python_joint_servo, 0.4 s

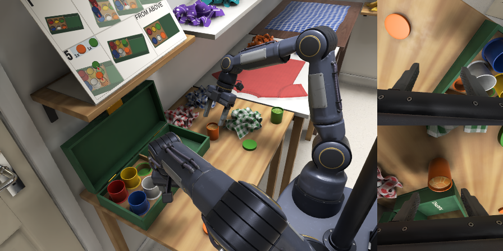R joints -6 21 -21 92 19 62 -94, 495 -241 96, 16 45 -88, -94 34 0, 74. L joints 11 17 32 103 -22 63 -41, 429 138 110, 7 -17 -98, 94 35 1, 75. Torso joints 330. Base. Camera 94 556 802, 42 -65 -64, -87 -49 -8
right.servo_j([-0.098, 0.367, -0.373, 1.610, 0.325, 1.077, -1.637])
right.gripper.move(0.074)
left.servo_j([0.200, 0.301, 0.551, 1.800, -0.391, 1.103, -0.720])
left.gripper.move(0.075)
torso.move(0.330)
base.move(0.000, 0.000, 0.000)

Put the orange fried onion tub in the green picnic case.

left.servo_j([0.145, 0.187, 0.562, 2.046, -0.436, 1.080, -0.637])
